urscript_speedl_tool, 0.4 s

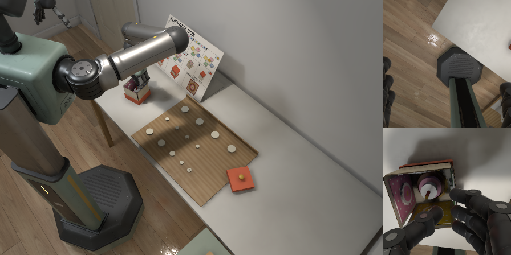R -258 1126 1071, 0 100 0, 82 0 -57, 8, tips 0 -14 145, 23 12 147, 0 12 147, -23 12 147. L -627 856 1193, 0 100 0, 95 0 -31, 126, tips 0 76 145, 23 -74 147, 0 -74 147, -23 -74 147. Base. Camera 1252, 1 82 58, 100 -1 0

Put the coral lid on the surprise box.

speedl(in_tool([-0.017, 0.232, 0.055, 0.00, -0.01, 0.42]), a=5) # right
rq_move(238) # right
set_thumb([0.000, 0.000, 0.000]) # right
set_index([0.000, 0.000, 0.000]) # right
set_middle([0.000, 0.000, 0.000]) # right
set_ring([0.000, 0.000, 0.000]) # right
speedl(in_tool([-0.002, 0.004, -0.001, 0.00, 0.00, 0.00]), a=5) # left
rq_move(0) # left
set_thumb([0.000, 0.000, 0.000]) # left
set_index([0.000, 0.000, 0.000]) # left
set_middle([0.000, 0.000, 0.000]) # left
set_ring([0.000, 0.000, 0.000]) # left
set_base([0.000, 0.000, 0.000])
